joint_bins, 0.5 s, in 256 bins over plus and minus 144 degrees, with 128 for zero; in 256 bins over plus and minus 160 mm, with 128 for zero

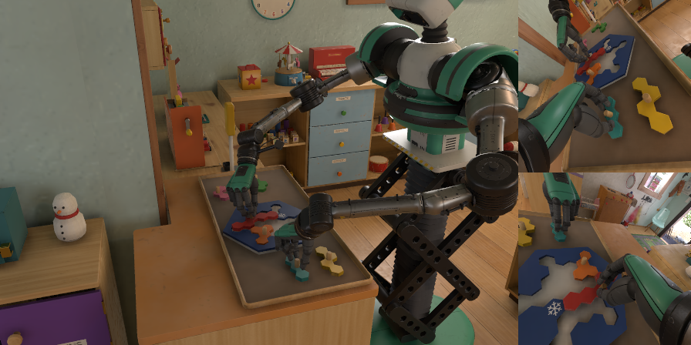R joints 57 33 -68 79 81 -44 -11, 538 -26 830, -13 24 -96, 68 72 8, 6, tips 15 35 125, 24 54 125, 6 59 125, -10 41 63, -22 40 57. L joints 53 54 -65 85 102 -57 -64, 487 211 818, 0 -1 -100, -20 98 -1, 27, tips 15 -25 125, 24 -67 126, 7 -68 126, -10 -40 66, -21 -39 59. Torso joints 288. Base. Camera 819 1051 1485, -24 -87 -43, -96 28 -2

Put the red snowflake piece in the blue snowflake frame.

128 128 128 127 128 128 127 7 128 128 128 128 128 128 128 128 128 128 128 128 128 128 128 128 128 128 128 128 128 128 73 128 128 128 128 128 128 128 128 128 128 128 128 128 128 128 128 128 128 128
